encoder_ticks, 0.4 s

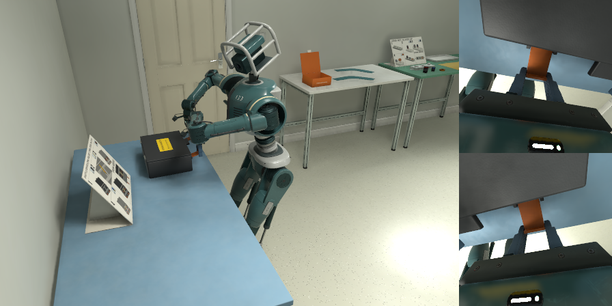R joints 72 88 -94 133 -105 75 -133, 285 -338 70, -1 1 -100, -1 -100 -1, 36. L joints 80 -10 -99 93 80 -83 104, 287 -139 69, -1 0 -100, -2 -100 0, 36. Torso joints 416. Base. Camera 657 1550 945, -27 -85 -46, -95 32 -3
2872,3054,978,3564,858,2899,539,36,2961,1930,916,3110,2962,1106,3231,36,416,0,0,2048

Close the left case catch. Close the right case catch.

2906,3033,1022,3535,916,2947,516,32,2987,1935,952,3081,2989,1082,3189,32,417,0,0,2048
